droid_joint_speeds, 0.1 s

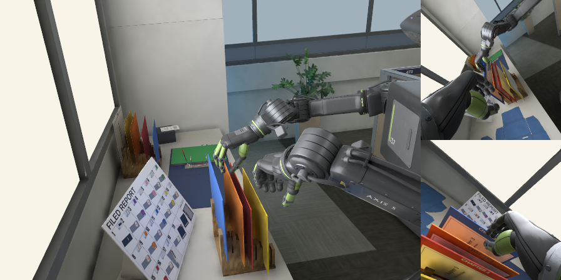R joints 78 17 -70 97 33 -78 58, 581 32 324, 29 7 -95, 92 26 30, 12, tips 15 33 124, 21 60 126, 4 60 125, -12 61 121, -27 62 110. L joints 96 75 -78 100 130 -69 -46, 441 275 392, 9 -23 -97, -34 91 -25, 29, tips 15 -25 124, 21 -69 125, 4 -69 125, -12 -70 122, -27 -72 109. Torso joints 446. Base. Camera 488 888 775, 15 -91 -38, -99 -13 -7

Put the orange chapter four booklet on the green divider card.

[-0.19, 0.19, -0.01, 0.14, -0.09, 0.14, 0.03, 0.87, 0.000, 0.000, 0.000, 0.000, 0.000, 0.000, 0.000, 0.000, 0.000, 0.000, 0.000, 0.000, 0.000, 0.000, 0.000, 0.00, -0.01, 0.00, 0.00, -0.01, 0.00, 0.01, 0.70, 0.000, 0.000, 0.000, 0.000, 0.000, 0.000, 0.000, 0.000, 0.000, 0.000, 0.000, 0.000, 0.000, 0.000, 0.000, 0.000, 0.000, 0.000, 0.00]
